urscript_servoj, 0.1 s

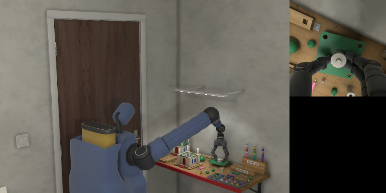R joints 121 24 -135 76 -67 34 -149, 930 -277 50, -1 0 -100, 29 -96 0, 36, tips 0 -30 176, 15 29 178, -15 29 178. Torso joints 462. Base. Camera -1581 -1869 1049, 71 69 -16, 70 -72 -1
servoj([2.1139, 0.4239, -2.3532, 1.3294, -1.1692, 0.5971, -2.6032])
rq_move(194)
set_thumb([0.000, -0.030, 0.176])
set_index([0.015, 0.029, 0.178])
set_middle([-0.015, 0.029, 0.178])
set_torso([0.462])
set_base([0.000, 0.000, 0.0000])

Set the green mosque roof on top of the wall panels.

servoj([2.1261, 0.4259, -2.3386, 1.3356, -1.1909, 0.6014, -2.5533])
rq_move(219)
set_thumb([0.000, -0.016, 0.172])
set_index([0.015, 0.018, 0.175])
set_middle([-0.015, 0.018, 0.175])
set_base([0.000, 0.000, 0.0001])
